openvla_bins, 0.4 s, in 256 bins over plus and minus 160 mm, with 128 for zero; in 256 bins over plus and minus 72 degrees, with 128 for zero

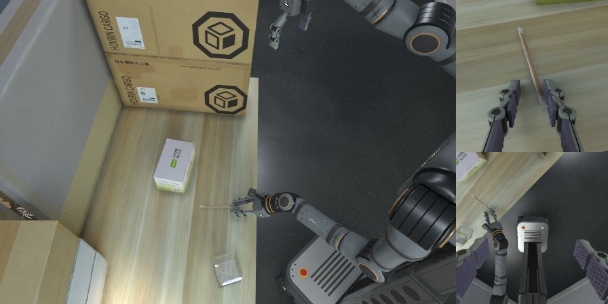R 168 -318 922, -2 52 85, 75 -56 36, 106. L 34 211 1259, -77 18 62, 24 -81 53, 32. Camera 1204, 3 -52 -85

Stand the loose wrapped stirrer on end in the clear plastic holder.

128 128 128 128 128 128 255 129 122 127 128 128 128 77
